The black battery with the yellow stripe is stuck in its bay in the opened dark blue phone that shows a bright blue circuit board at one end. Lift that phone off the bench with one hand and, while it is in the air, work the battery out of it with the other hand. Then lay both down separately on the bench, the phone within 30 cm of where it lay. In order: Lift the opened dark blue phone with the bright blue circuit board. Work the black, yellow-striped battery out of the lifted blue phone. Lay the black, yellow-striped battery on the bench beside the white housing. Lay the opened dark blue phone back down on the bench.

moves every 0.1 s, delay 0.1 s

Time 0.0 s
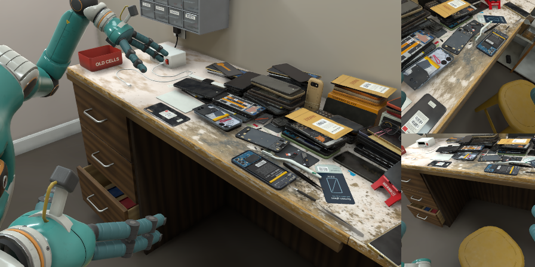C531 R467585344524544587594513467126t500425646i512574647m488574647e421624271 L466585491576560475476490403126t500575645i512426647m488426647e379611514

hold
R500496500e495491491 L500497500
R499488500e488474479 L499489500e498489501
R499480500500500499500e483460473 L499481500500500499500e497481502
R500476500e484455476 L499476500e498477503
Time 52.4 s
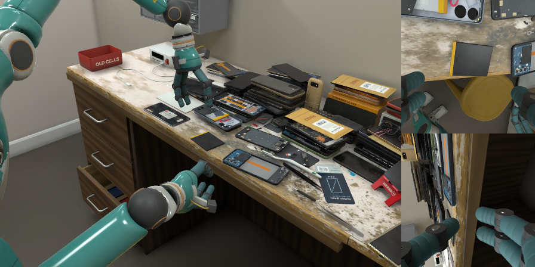C531 R503636424546537581481593468017t500482646i512516646m488516646e416633337 L497610481521595477563469429090t500554645i512447646m488447646e419521505

hold
hold
hold
hold
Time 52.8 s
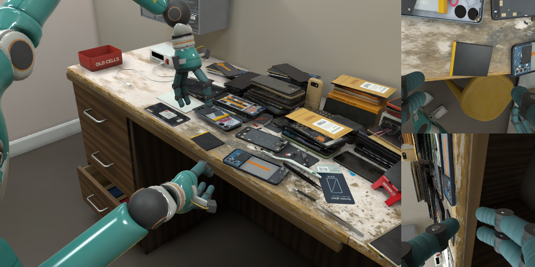C531 R503636424546537581481593468017t500482646i512516646m488516646e416633337 L497610481521595477563469429090t500554645i512447646m488447646e419521505

done
